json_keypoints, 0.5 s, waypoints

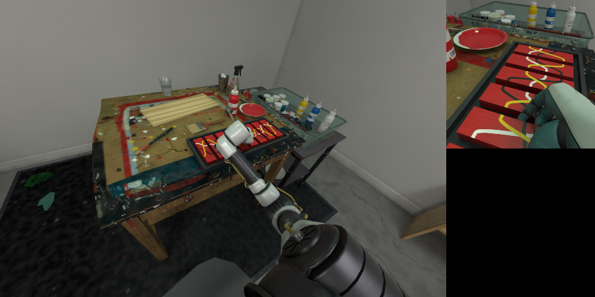R 504 -512 32, 53 -9 -84, -14 -99 2, 25, tips 14 19 124, 14 73 125, 7 45 63, -10 43 56, -22 41 51. Base. Head -39 37. Camera 125 -60 511, 52 -50 -69, -62 -78 9
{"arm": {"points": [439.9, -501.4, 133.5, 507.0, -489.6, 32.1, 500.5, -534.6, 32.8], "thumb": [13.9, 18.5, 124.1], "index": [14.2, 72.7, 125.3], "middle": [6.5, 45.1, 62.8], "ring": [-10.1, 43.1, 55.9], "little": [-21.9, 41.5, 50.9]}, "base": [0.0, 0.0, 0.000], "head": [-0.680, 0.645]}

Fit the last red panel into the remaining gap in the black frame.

{"arm": {"points": [440.7, -502.3, 132.7, 507.2, -486.3, 30.8, 500.2, -538.0, 31.4], "thumb": [13.2, 13.5, 123.9], "index": [13.6, 76.9, 125.3], "middle": [6.6, 44.3, 63.3], "ring": [-10.4, 42.5, 56.2], "little": [-21.5, 41.5, 50.9]}, "base": [-0.1, 0.0, 0.000]}
